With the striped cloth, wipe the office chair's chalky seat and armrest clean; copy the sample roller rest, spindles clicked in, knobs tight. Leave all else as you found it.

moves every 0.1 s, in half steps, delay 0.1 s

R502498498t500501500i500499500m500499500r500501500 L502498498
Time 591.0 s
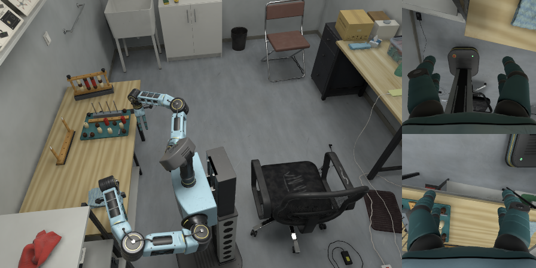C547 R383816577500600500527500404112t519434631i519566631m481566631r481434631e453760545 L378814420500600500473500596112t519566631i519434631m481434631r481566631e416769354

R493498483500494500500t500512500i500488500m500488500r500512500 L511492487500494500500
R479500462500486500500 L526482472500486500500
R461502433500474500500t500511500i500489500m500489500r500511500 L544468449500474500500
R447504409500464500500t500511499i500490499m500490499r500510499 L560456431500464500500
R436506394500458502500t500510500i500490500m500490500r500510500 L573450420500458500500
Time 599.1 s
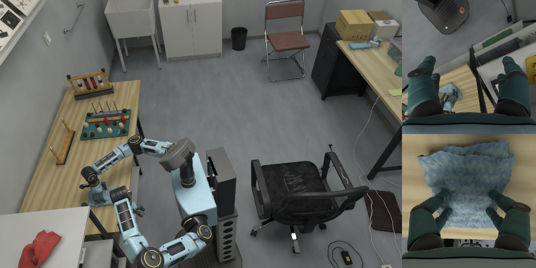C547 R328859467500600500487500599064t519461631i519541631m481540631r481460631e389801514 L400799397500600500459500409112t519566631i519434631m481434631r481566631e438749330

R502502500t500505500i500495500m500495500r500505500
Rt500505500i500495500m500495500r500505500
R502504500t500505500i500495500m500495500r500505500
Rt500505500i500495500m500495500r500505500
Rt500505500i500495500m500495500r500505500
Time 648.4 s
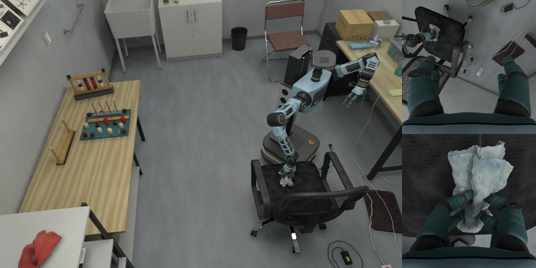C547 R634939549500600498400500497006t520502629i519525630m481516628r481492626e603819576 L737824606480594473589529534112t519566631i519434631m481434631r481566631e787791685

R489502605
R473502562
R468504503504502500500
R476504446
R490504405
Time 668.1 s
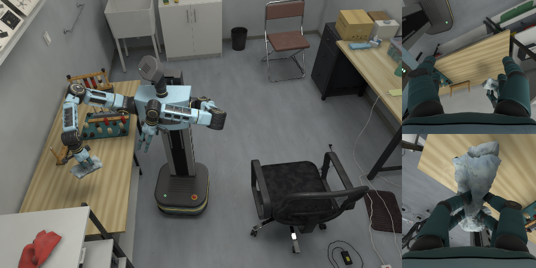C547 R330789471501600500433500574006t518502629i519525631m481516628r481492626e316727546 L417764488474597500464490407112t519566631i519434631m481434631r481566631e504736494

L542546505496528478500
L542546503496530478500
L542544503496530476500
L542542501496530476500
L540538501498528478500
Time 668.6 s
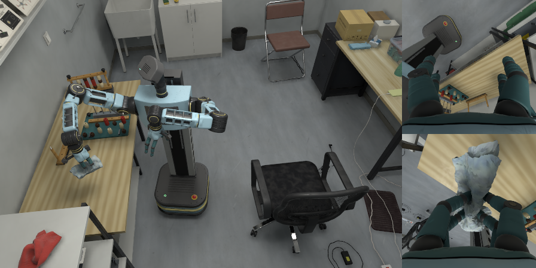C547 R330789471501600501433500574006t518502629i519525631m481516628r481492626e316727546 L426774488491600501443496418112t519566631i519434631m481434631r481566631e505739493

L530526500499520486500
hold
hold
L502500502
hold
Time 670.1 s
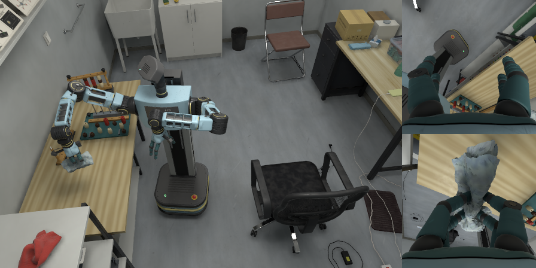C547 R313786481501600499455501589006t518502629i519525631m481516628r481492626e311731558 L431779488500600501434500425112t519566631i519434631m481434631r481566631e506740492

R428530570502552502500e465562561
R449548562502550502500e460592551
R476556544502540502500e457624531
R500552522502528502500e467622507
R518544505502518502500e479604488 Le500492504
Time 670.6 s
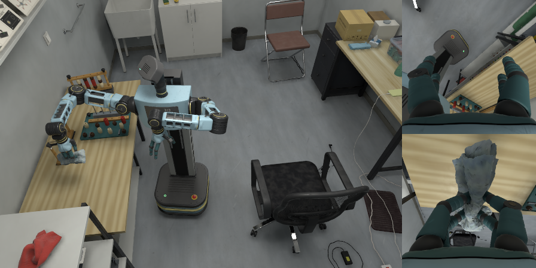C547 R302796492501600499486501599006t517502629i519525631m481516628r481492626e302752568 L431779488500600501434500425112t519566631i519434631m481434631r481566631e506740492

R529540494502514502500e486578479
R537536485502510502500e490564471
R548532476e495558459
R557524467e500548450 Le498500500
R564514457500500500500e501536440
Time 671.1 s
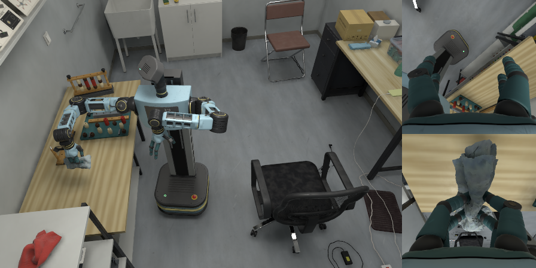C547 R310804488500600500492500600006t517502629i519525631m481516628r481492626e301766562 L431779488500600500434500425112t519566631i519434631m481434631r481566631e506739493

R566502451500496500500e506518432 Le498498500
R566492449500494500500e508506430
R560480453e511494435 L504500502e500500502
R552472456498496500500e513484441 Le496506498
R543468463498496500500e512478449 Le498506498
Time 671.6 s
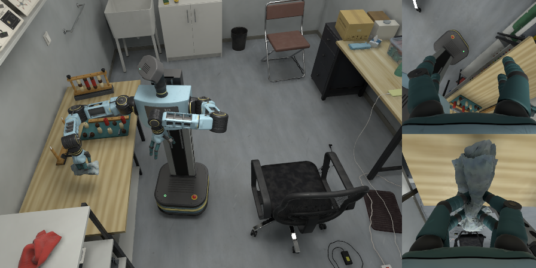C547 R323802477500600501489500599006t517502629i519525631m481516628r481492626e303767548 L431779488500600500434500425112t519566631i519434631m481434631r481566631e506739493

R535468471e513476459
R528470476500498500500e511478469
R519474484e510478473
R513482489
hold
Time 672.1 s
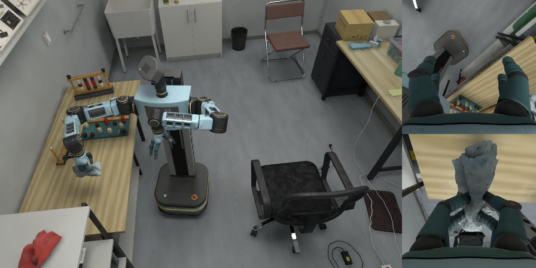C547 R329797471500600501486499599006t517502629i519525631m481516628r481492626e305762541 L431779488500600500434500425112t519566631i519434631m481434631r481566631e506739493

hold
R504496502
hold
R504498502
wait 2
R502522502
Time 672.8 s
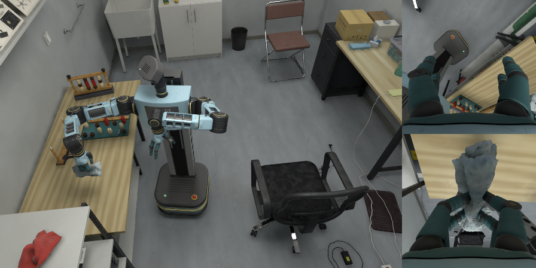C547 R329796471500600500486500599006t517502629i519525631m481516628r481492626e305762541 L431779488500600501434500425112t519566631i519434631m481434631r481566631e506739493

R502548502
R500576502
R500596502498500502500
R502606502
R502610502
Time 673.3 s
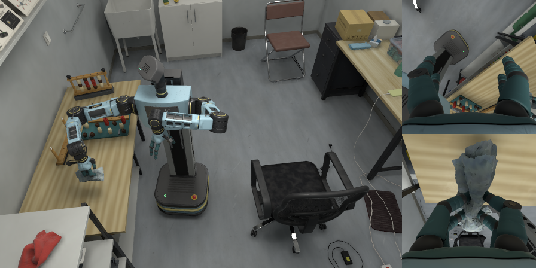C547 R329813471500600500486500599006t517502629i519525631m481516628r481492626e304766543 L431779488500600501434500425112t519566631i519434631m481434631r481566631e506739493

R502610502
R502610502
R502612502
R502612502
R502612502
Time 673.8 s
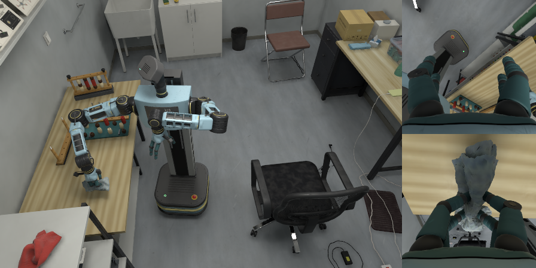C547 R329841471500600500486500599006t517502629i519525631m481516628r481492626e304772543 L431779488500600500434500425112t519566631i519434631m481434631r481566631e506739493

R502608502e507520485
R502590502
R502568502
R502540502
hold
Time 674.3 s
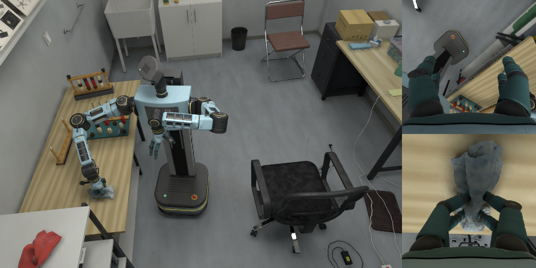C547 R329857471500600500486500599006t517502629i519525631m481516628r481492626e306776539 L431779488500600501434500425112t519566631i519434631m481434631r481566631e506739493

hold
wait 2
Rt501515489i500467485m500478489r500516491
Rt501493500i500486496m500496499r500498501
Rt501469503i500509501m500518503r500474505
Rt501459502i500519500m500527502r500466504
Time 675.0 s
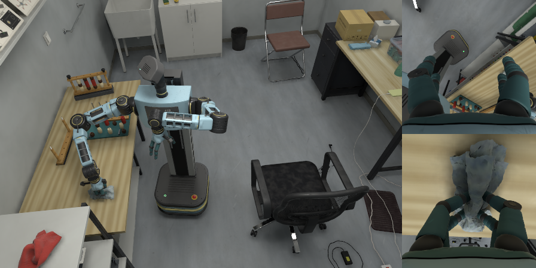C547 R329857471500600500486500599010t518497630i519523630m481517629r481490627e306776540 L431779488500600501434500425112t519566631i519434631m481434631r481566631e506739493

Rt501461500i500523500m500529501r500465502
Rt500478498i500519499m500519500r500480500
Rt500493499i500507500m500507500r500493500
Ri500501500m500500501
Rt500502500i500497500m500498500r500502500
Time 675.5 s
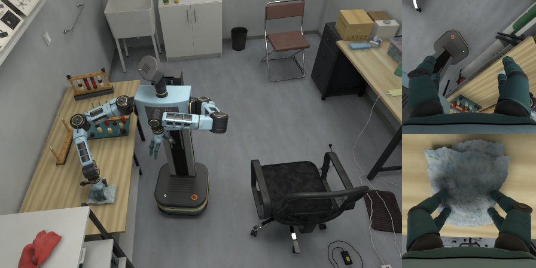C547 R329858471500600500486500599073t519456631i519545631m481545631r481456631e306776540 L431779488500600501434500425112t519566631i519434631m481434631r481566631e506739493

Rt500505500i500491500m500492500r500508500
Rt500509500i500486500m500487499r500513499
Rt500509500i500487500m500487499r500512499
Rt500507500
Rt500506500i500495500m500495500r500505500
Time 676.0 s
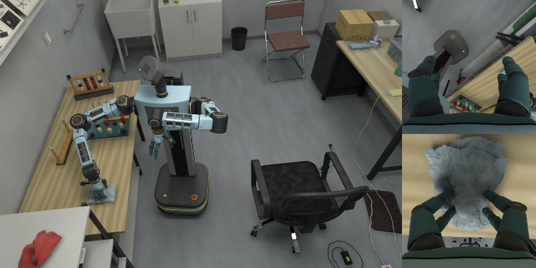C547 R329858471500600500486500599048t519466631i519531631m481531630r481469630e306776540 L431779488500600501434500425112t519566631i519434631m481434631r481566631e506739493

Ri500497500m500497500r500504500
Rt500503500
Rt500502500
Rt500502500
R502490502t500501500
R502468502t500498500i500502500m500502500r500498500
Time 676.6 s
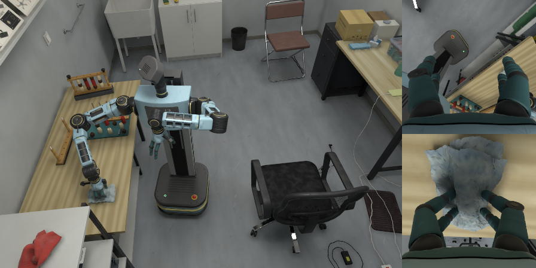C547 R329857471500600500486500599042t519471631i519529631m481529631r481472630e306776540 L431779488500600501434500425112t519566631i519434631m481434631r481566631e506739493

R502442500t500495500i500505500m500505500r500494500
R502414502t500494500i500507500m500507500r500493500
R493404509500504500500
R473412532500514500500
R451432556502524500500
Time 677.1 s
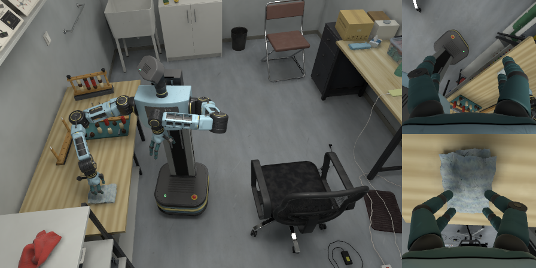C547 R327841472500600499489501599054t519465631i519535631m481535631r481465630e303772545 L431779488500600501434500425112t519566631i519434631m481434631r481566631e506739493

R432456577502534500500
R418472590502542500500
R412480597502544500500
R412480599500546500500
R412480597500546500500
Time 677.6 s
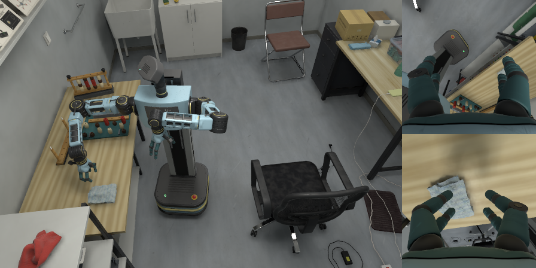C547 R309834491500600499519501598055t519464631i519536631m481536631r481465630e301767567 L431779488500600501434500425112t519566631i519434631m481434631r481566631e506739493

R412480597502546500500
R412482597502544500500
R412482597502544500500e521488584
R412480597502544500500e524494576
R412480597502546500500
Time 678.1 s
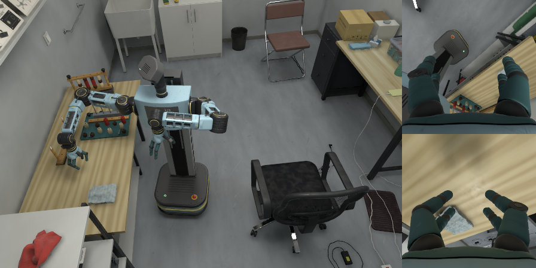C547 R289830512500600499551501586055t519464631i519536631m481536631r481465630e305763587 L431779488500600501434500425112t519566631i519434631m481434631r481566631e506739493

R414482597502546500500
R412482597500546500500
R412480597500544500500
R412480597500544502500
R414480597502544502500e514502525
